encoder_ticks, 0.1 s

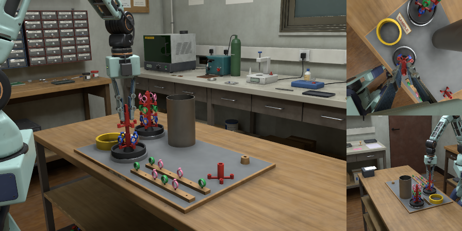R joints -18 21 25 113 -11 48 -46, 370 272 159, 0 1 -100, 100 7 0, 18. Torso joints 403. Base. Camera 215 -782 429, 27 93 -26, 96 -29 -3
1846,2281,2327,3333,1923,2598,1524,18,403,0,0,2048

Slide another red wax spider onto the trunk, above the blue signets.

1842,2290,2324,3338,1917,2584,1529,16,403,0,0,2048
